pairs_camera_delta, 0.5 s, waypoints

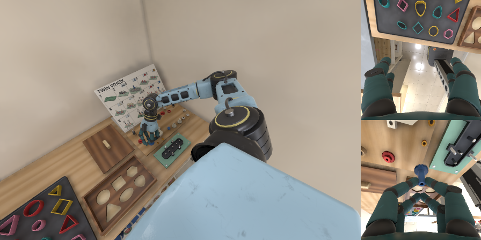R -169 110 654, -20 86 47, 89 36 -28, 8, tips 19 -10 130, 19 14 131, -19 5 131, -19 -6 131. L -431 429 166, 0 64 77, 56 -64 53, 112, tips 19 66 131, 19 -66 131, -19 -66 131, -19 66 131. Base. Head -56 51. Camera 689, 0 -64 -77

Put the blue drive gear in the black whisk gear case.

R: position x=+118 y=+13 z=+9 rotation rx=-0.6 ry=-4.2 rz=-6.1 grip=-8 thumb thumb_x=+0 thumb_y=+7 thumb_z=-3 index index_x=+0 index_y=-12 index_z=-5 middle middle_x=+0 middle_y=-13 middle_z=-7 ring ring_x=+0 ring_y=+14 ring_z=-7 | L: position x=+1 y=-1 z=+0 rotation rx=+0.0 ry=-0.1 rz=+0.1 | base forward=+0 left=+0 turn_left=+0.0
